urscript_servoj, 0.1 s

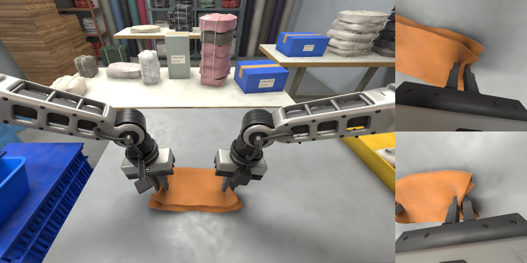R joints 97 34 -115 113 -90 59 -103, 383 -83 760, 0 17 -99, -1 -99 -17, 9. L joints 106 33 -125 113 -85 51 75, 385 98 762, 1 -17 -99, -1 99 -17, 12. Torso joints 293. Base. Head 0 40. Camera 124 0 1176, 76 0 -64, 0 -100 0
servoj([1.7005, 0.5991, -2.0059, 1.9657, -1.5677, 1.0316, -1.8022]) # right
rq_move(235) # right
servoj([1.8505, 0.5791, -2.1874, 1.9809, -1.4823, 0.8966, 1.3041]) # left
rq_move(227) # left
set_torso([0.293])
set_base([0.000, 0.000, 0.0000])
set_head([-0.0004, 0.7015])

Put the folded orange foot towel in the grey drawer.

servoj([1.6954, 0.5952, -2.0079, 1.9609, -1.5691, 1.0290, -1.8031]) # right
rq_move(243) # right
servoj([1.8469, 0.5769, -2.1893, 1.9784, -1.4850, 0.8944, 1.3043]) # left
rq_move(241) # left
set_head([-0.0008, 0.6994])
